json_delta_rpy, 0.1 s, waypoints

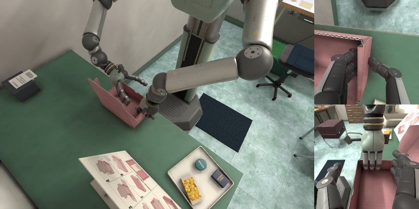R 516 7 914, -7 92 -38, 99 9 4, 120, tips 0 -70 145, 23 68 147, 0 68 147, -23 68 147. L 531 81 812, 1 -24 -97, -2 97 -25, 4, tips 0 10 142, 23 -11 145, 0 -11 145, -23 -11 145. Base. Camera 867 364 1577, -46 -30 -84, -63 78 7

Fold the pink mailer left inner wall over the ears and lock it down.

{"right": {"position": {"x": 5.7, "y": 41.9, "z": -13.1}, "rotation": {"roll": 2.7, "pitch": 3.4, "yaw": -4.1}, "index": {"index_x": 0.0, "index_y": -0.1, "index_z": 0.1}, "middle": {"middle_x": 0.0, "middle_y": -0.1, "middle_z": 0.1}, "ring": {"ring_x": 0.0, "ring_y": 0.4, "ring_z": 0.0}}, "left": {"position": {"x": 0.0, "y": 0.6, "z": 1.0}, "rotation": {"roll": -0.2, "pitch": -0.1, "yaw": 0.0}, "grip": 0.00, "thumb": {"thumb_x": 0.0, "thumb_y": -12.0, "thumb_z": -5.0}, "index": {"index_x": 0.0, "index_y": 10.1, "index_z": -4.4}, "middle": {"middle_x": 0.0, "middle_y": 11.5, "middle_z": -5.1}, "ring": {"ring_x": 0.0, "ring_y": 13.0, "ring_z": -7.0}}, "base": {"forward": 0.1, "left": 0.2, "turn_left": 0.0}}
